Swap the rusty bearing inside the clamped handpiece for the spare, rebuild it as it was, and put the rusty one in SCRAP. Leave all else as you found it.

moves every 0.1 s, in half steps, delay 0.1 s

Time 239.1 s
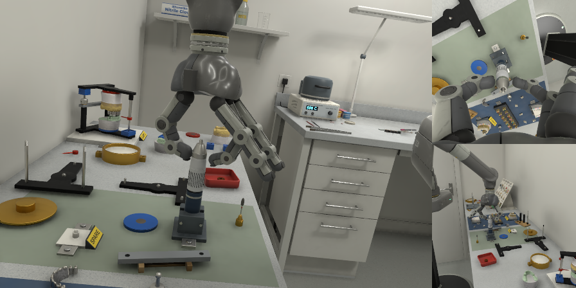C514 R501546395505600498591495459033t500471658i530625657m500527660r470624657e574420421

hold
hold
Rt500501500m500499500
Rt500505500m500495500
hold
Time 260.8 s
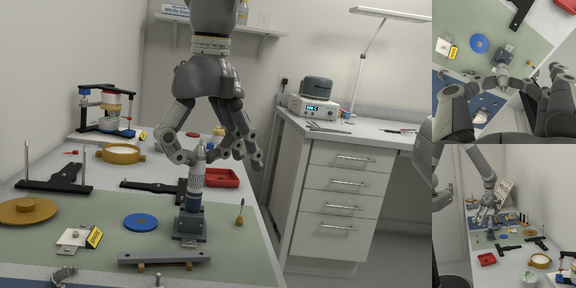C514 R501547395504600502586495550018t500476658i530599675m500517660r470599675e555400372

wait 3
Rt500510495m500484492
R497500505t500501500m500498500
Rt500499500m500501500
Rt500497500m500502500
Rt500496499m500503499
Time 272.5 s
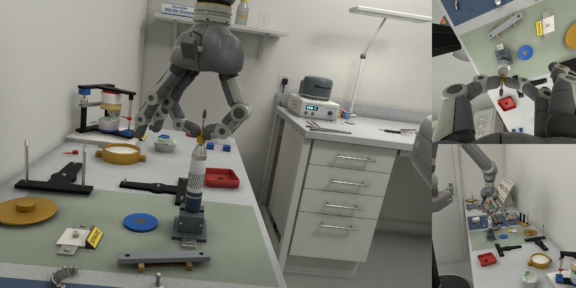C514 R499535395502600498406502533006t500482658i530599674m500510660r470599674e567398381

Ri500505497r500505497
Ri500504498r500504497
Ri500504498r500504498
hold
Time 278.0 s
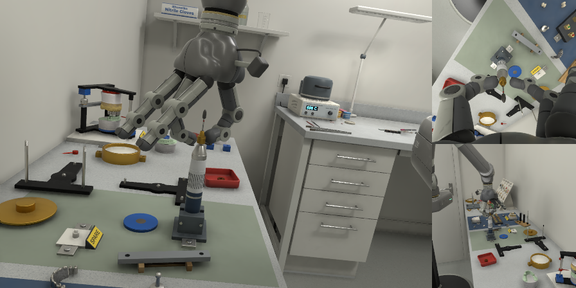C514 R500538394497600496433495426021t500477658i530625656m500521660r470625657e572400391

R502500501500396500500
R500500500500394500500e506522547
R500502500498392499500
R502502501500394500500
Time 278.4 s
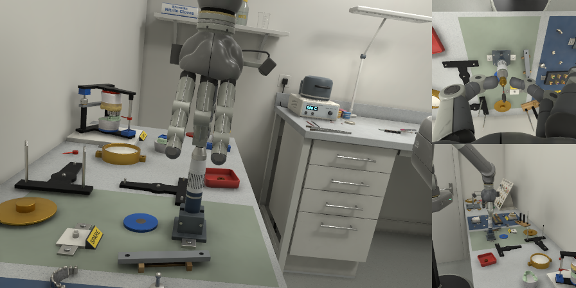C514 R500538394500600495508495400021t500477658i530625656m500521660r470625657e574404400

R502500501500408500500
R503500499501430498500
R500500500501458498500
hold
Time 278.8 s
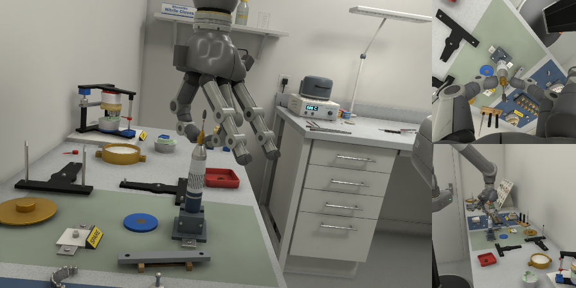C514 R500538394503600496566495425021t500477658i530625656m500521660r470625657e575408407

hold
hold
hold
Rt500505500m500495500
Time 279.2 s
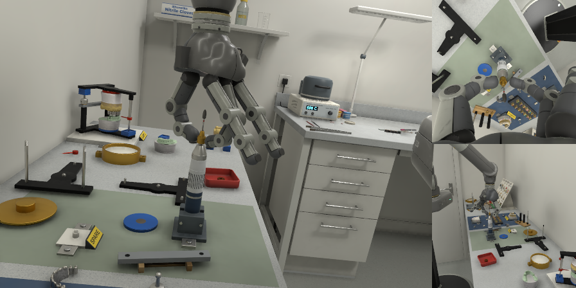C514 R500538394504600497574494433021t500477658i530625656m500521660r470625657e574408407

hold
Rm500495500
Rt500499500m500495500
Rm500495500
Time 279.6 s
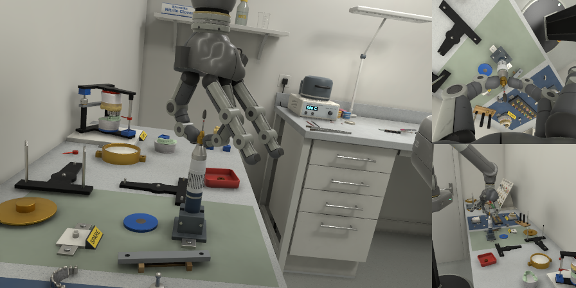C514 R500538395504600497574494433012t500481659i530625656m500516660r470625657e574408407

Rt500500499m500499499
Rt500506497i500496504m500493496r500496503
Rt500510495i500493506m500488492r500493506
R500500500499506502500i500493506r500493506
R500500500499526502500t500509496i500492506m500487493r500492506
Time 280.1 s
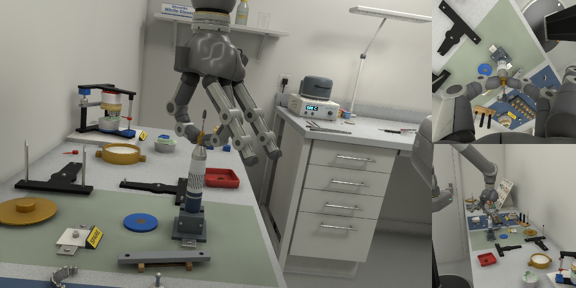C514 R500539394504600497574495433008t500482657i530621661m500513659r470620661e574408407

R500498500500552500500i500492506r500492506
R500498500500578500500t500509495i500492506m500485492r500492506
R500498500500598500500t500510494i500492505m500483490r500492505
R500498500500606500500t500511494i500492505r500492505
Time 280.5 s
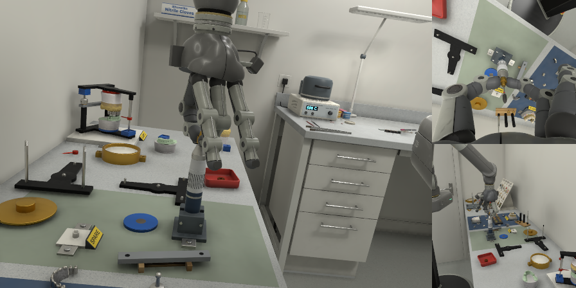C514 R500539395502600495536495407007t500482657i530612667m500513659r470611668e574406404

R500498500500606500500i500492505m500483490r500492505
R500498500500604500500i500492505r500492505
R500498500500606500500i500493504r500493504e496484466
R500498500500606500500
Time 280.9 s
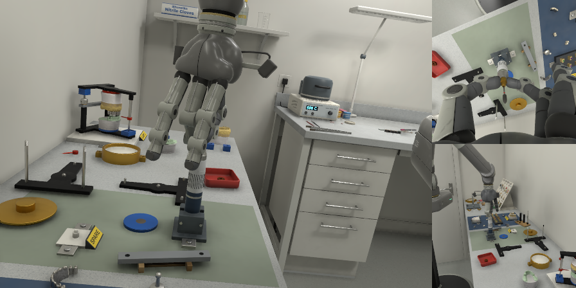C514 R500539395498600495466495406007t500483657i530603673m500513659r470603673e573402396

R500498500500604500500
R500498500500602500500
R500498500500602500500i500498501r500499500
R500498500500600500500
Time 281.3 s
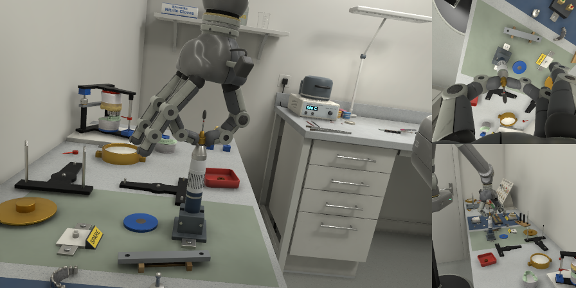C514 R500539395495600498405495468007t500483657i530599675m500513659r470598675e571399388

R500498500500596500500r500498500
R500498500502596501500r500497501
R500498500502596501500
R500498500500594500500
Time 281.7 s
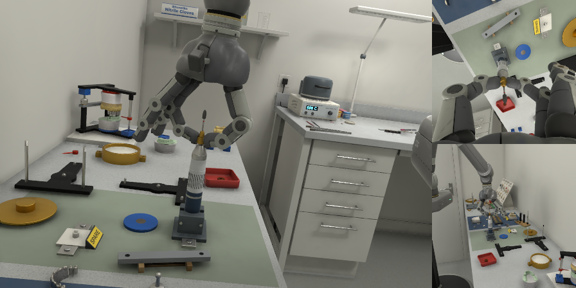C514 R500539395495600502409494542007t500483657i530598676m500513659r470596676e569397380

R502498501500596500500
R502498501500598500500e490500485
R500498500500598500500
R502498501500600500500
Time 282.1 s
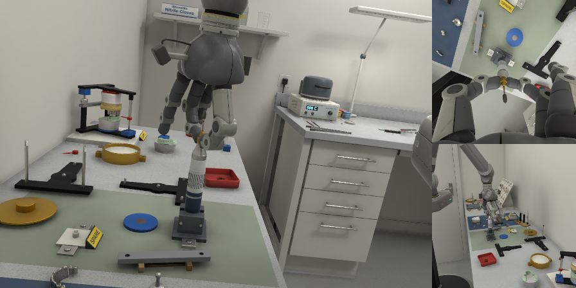C514 R500539395497600505462495592007t500483657i530598676m500513659r470595676e566396375

R500498500500600500500
R500498500500602500500
R502498501500604500500
R500498500500604500500
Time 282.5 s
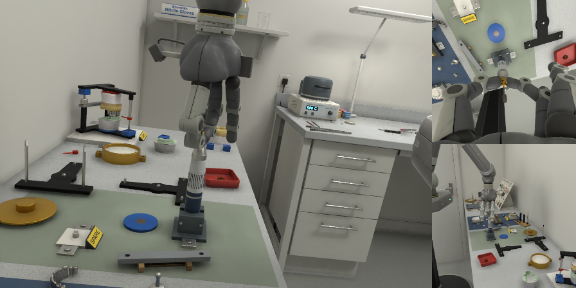C514 R500539395501600505528495596007t500483657i530598676m500513659r470595676e563396372

R501498498500606500500
R501498498500606500500e489504494
R501498498500606500500
R500498500500598500500
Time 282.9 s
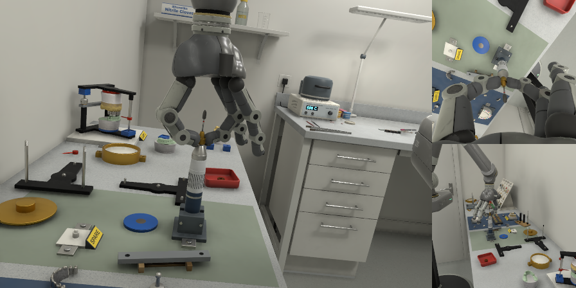C514 R501539395505600502593495537007t500483657i530598676m500513659r470595676e560397369

R500498500500576500500
R502498501500550500500
R502498501500524500500
hold
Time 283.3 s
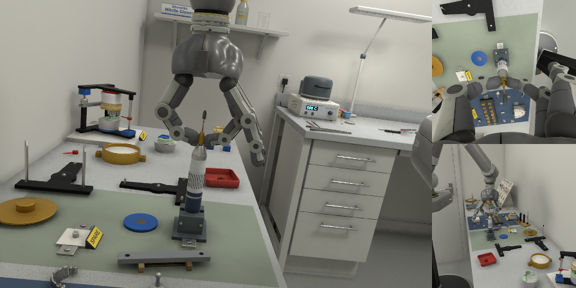C514 R501539395505600500599495487007t500483657i530598676m500513659r470595676e558397367

hold
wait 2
Rt500506497m500489494
R502498501500498500500t500501499m500498499
Rt500499500m500501500
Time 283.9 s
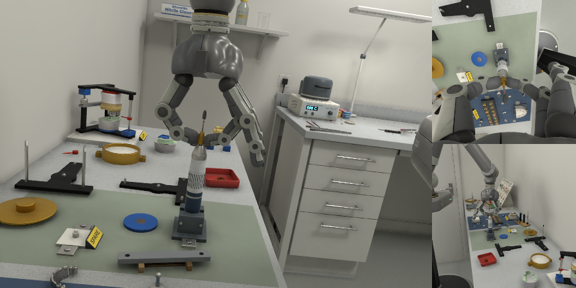C514 R501539395505600500599495487008t500482658i530598676m500513660r470595676e558398367

R500498500500494500500t500498500m500502500
R500500500500474500500t500497500m500503500
R502500501499450502500t500495500i500505497m500505500r500505497
R502500501499420502500i500515491m500506500r500516491
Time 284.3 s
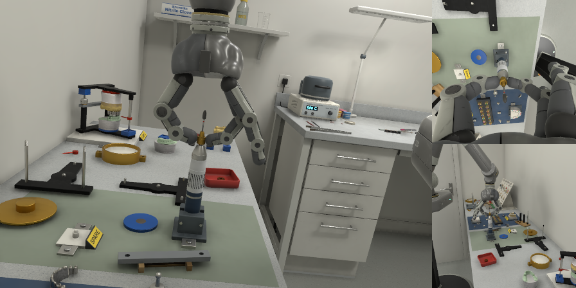C514 R501539395505600501600495501014t500479658i530598676m500516660r470595676e559397367

R501500503500396500500t500498500i500516490m500504500r500520488
R499500502501390498500i500516489r500518489
R499500502500392500500t500501500i500514490r500512492
R500498500500392500500i500511492r500509493e517498519
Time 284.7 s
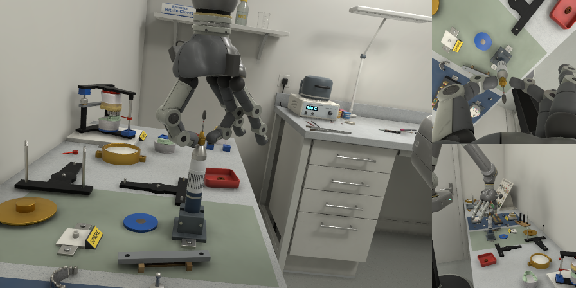C514 R501539395504600504571494570021t500476658i530615664m500521660r470615664e561397369

R499498502500392500500r500507494
R497500501500394500500i500502498r500505496
R498500499500396500500i500501498
R498500499500398500500i500503497
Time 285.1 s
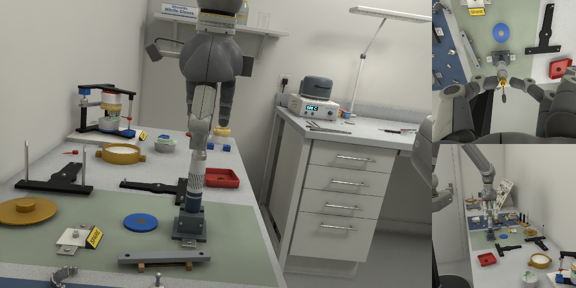C514 R500539396499600506497494600020t500477658i530622659m500521660r470624657e564396373

R500500500498400499500i500505496
R499500502498400499500
R498500499500402500500i500503497
R499500497500402500500
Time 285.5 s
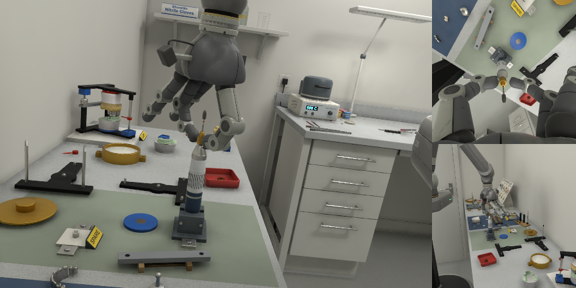C514 R500539396496600503428495569020t500477658i530625657m500521660r470624657e567396377

R501500498500402500500e513504530
R500500500500402500500
R500500500500402500500
R499500497500402500500
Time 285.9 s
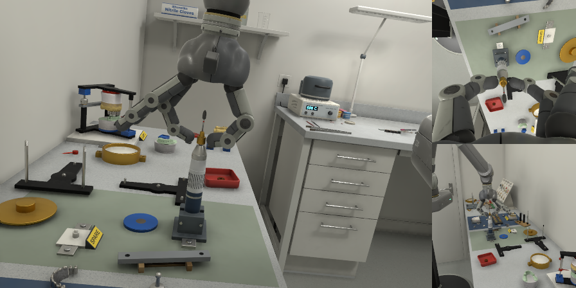C514 R500539395495600500400495501020t500477658i530625657m500521660r470624657e569397382

R501500498500400500500
R500500500498398499500
R500500500498398499500e512516545
R500500500500398500500
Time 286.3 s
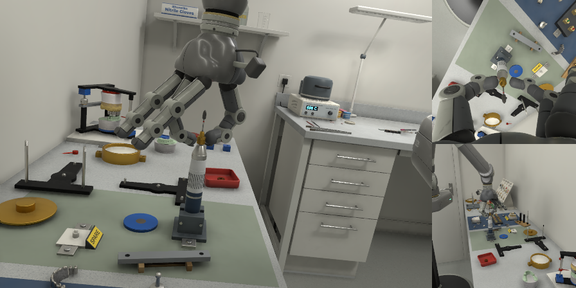C514 R500539395496600496428495431020t500477658i530625657m500521660r470624657e571399389

R503500499500396500500
R503500499500394500500
R500500500500394500500
R500500500500394500500
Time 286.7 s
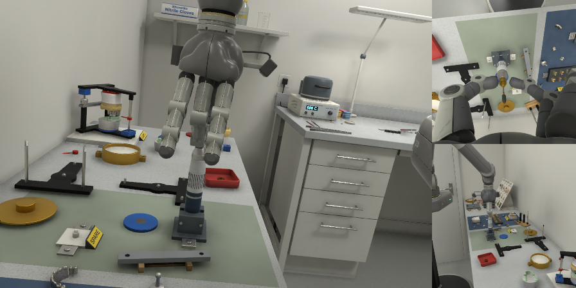C514 R500539394500600495499495400020t500477658i530625657m500521660r470624657e573403398

R502500501500394500500e506522540
R502500501500410500500
R502500501500432500500
R501500498500460500500
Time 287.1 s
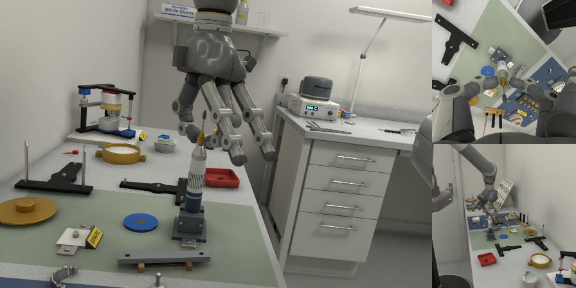C514 R501539395504600496566494425020t500477658i530625657m500521660r470624657e575407406

hold
R500500500
hold
hold
Rt500502500m500497500
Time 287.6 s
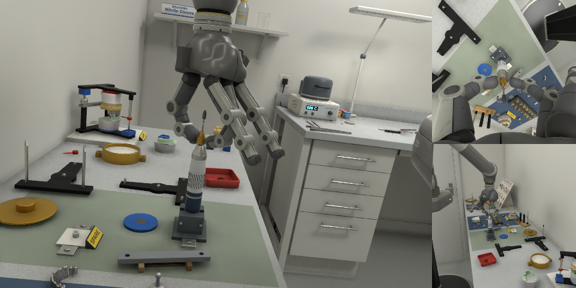C514 R501539395504600496574495433020t500477658i530625657m500521660r470624657e575408408

Rt500505500m500495500
Rm500495500
Rt500504500m500495500
Rt500498500m500495500
Rm500495500
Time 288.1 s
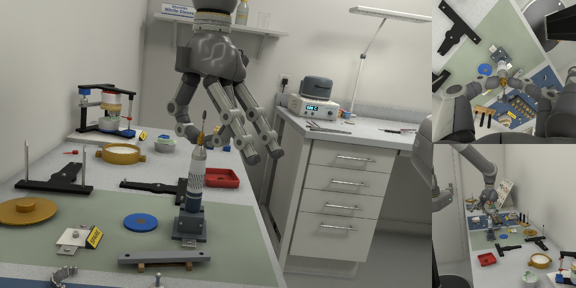C514 R501539395504600496574495433011t500481658i530625657m500515660r470624657e575408408

Rt500503498i500498502m500495497r500499501
Rt500509496i500493506m500490493r500494505
Rt500513493i500493506m500484489r500493506
R500500500500518500500i500492506r500492506
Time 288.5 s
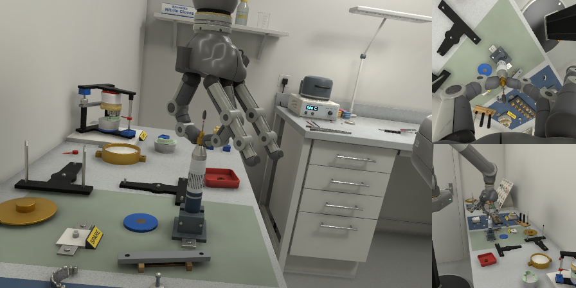C514 R501539395504600496574495433009t500481657i530621660m500513659r470621660e575408407

R498498499500542500500t500512494i500492506m500483490r500492506
R498498499500568500500i500492506r500492506
R498498499500592500500i500492505r500492505
R499498497500604500500i500492505r500492505
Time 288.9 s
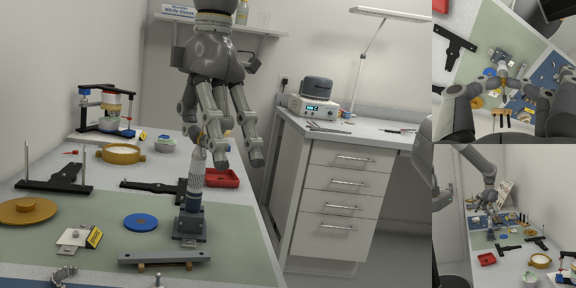C514 R500539395502600495542494410007t500482657i530612667m500513659r470612667e574407405

R498498499500606500500i500492505r500492505
R498498499500604500500i500492505r500492505e496482466
R498498499500604500500i500492505r500492504
R500498500500606500500
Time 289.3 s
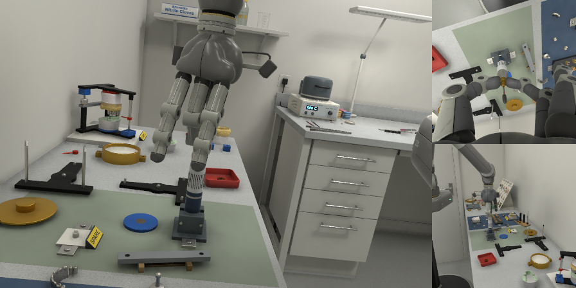C514 R500539395498600495464494407007t500482657i530602673m500513659r470602673e573402397

R500498500500606500500
R498498499500604500500i500499500r500496502
R500498500500602500500
R500498500500600500500
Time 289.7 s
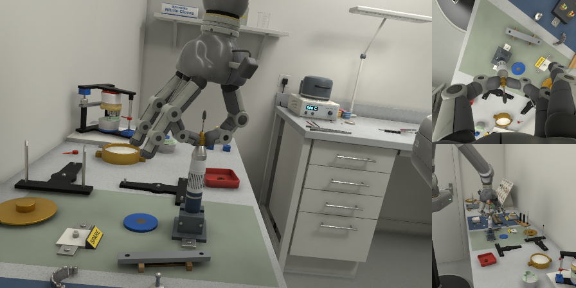C514 R500539395495600497408494462007t500482657i530598675m500513659r470596676e571399388

R500498500501596498500i500498501r500499500
R499498502501596498500
R499498502500596500500e492496477
R500498500500596500500
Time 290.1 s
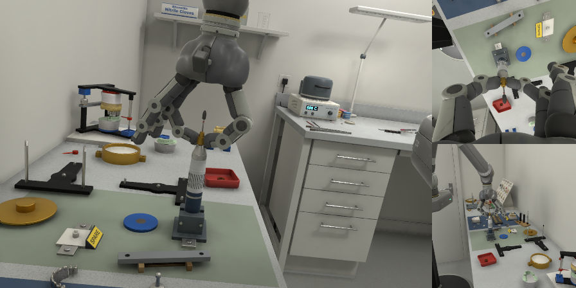C514 R500539395495600501406495535007t500482657i530596676m500513659r470594676e568397381

R499498502500596500500
R499498502500596500500
R502498501502598501500
R502498501501600498500
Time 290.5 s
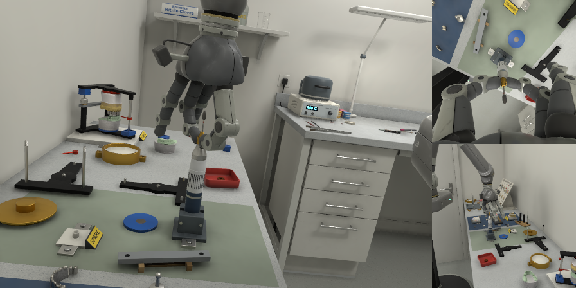C514 R500539395497600504454495589007t500482657i530596676m500513659r470595676e566396376

R502498501501602498500
R502498501500600500500
R502498501500602500500e490502492
R502498501500606500500
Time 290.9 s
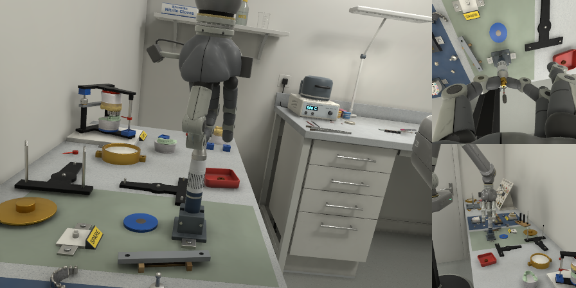C514 R500539395501600505529495595007t500482657i530596676m500513659r470595676e563397372

R502498501500606500500
R503498499500606500500
R501498498500606500500
R501498498500602500500
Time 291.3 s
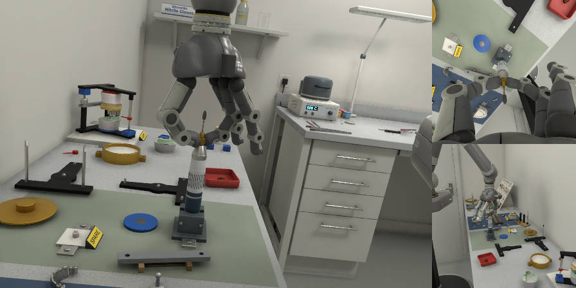C514 R501539395505600502590495544007t500482657i530596676m500513659r470595676e560397370

R501498498500586500500
R501498498500562500500
R502498501500534500500
R502498501
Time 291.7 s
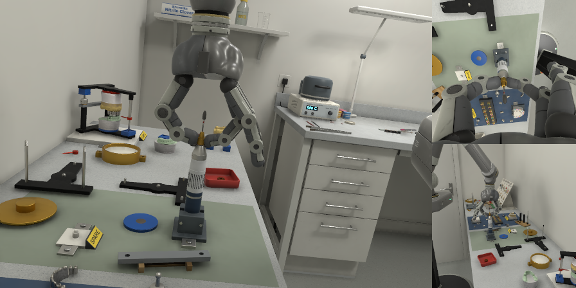C514 R501539395505600499599495488007t500482657i530596676m500513659r470595676e558398367

hold
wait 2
Rt500506497m500490495
R500498500500498500500t500501500m500499500
Rt500499500m500501500
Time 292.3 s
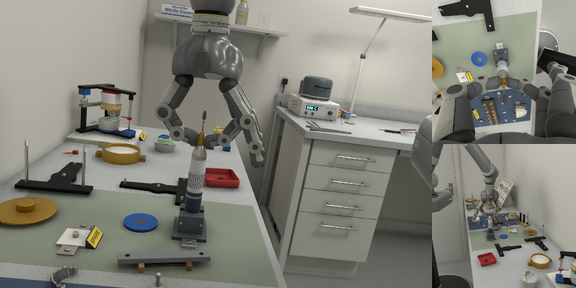C514 R501539395505600499599495486007t500482657i530596676m500513659r470595676e558398367

R503498499500494500500t500497500m500502500
R502500501500474500500t500496499m500503499
R500500500500452500500t500495499i500507497m500506499r500507497
R499500502500424500500t500496500i500517490m500505500r500518490e510498515
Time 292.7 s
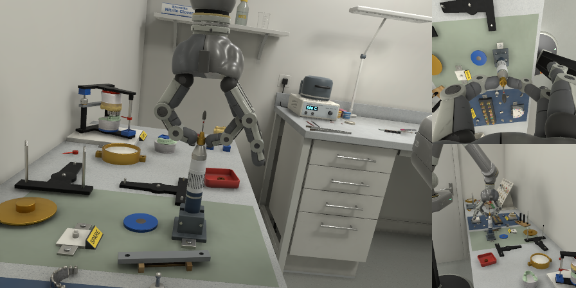C514 R501539395505600500600495496013t500479658i530596676m500515660r470595676e558398367

R499500502500402500500t500499501i500521487r500520489
R501500503500394500500i500518487r500518488
R500500500500392500500i500512491r500513490
R500500500500392500500t500501500r500509493
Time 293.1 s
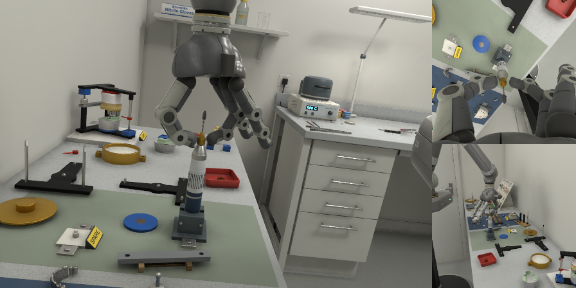C514 R501539395504600503580494560021t500476658i530617663m500520660r470615665e560397370

R499500502500392500500i500505496r500506495
R497500501500394500500i500504496
R498500499500396500500i500503497r500501499
R498498499500398500500i500504497r500501499
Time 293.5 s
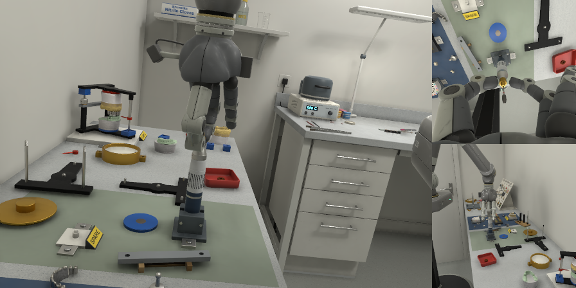C514 R500539396500600506510494599020t500477658i530622660m500520660r470624658e563397372

R500498500498400499500e516500525
R499500502498402499500i500503497
R499500502500404500500
R499500497500402500500
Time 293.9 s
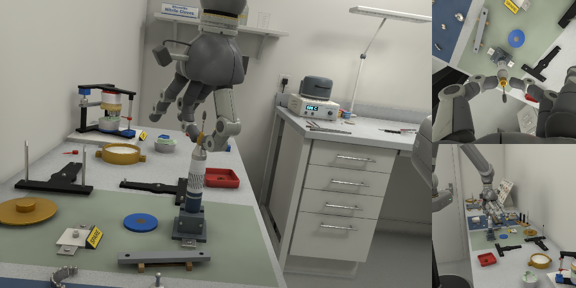C514 R500539396497600504438495578020t500477658i530624657m500520660r470625657e566397377

R499500497500402500500
R500500500498402499500
R500500500498402499500
R501500498500402500500e513510539
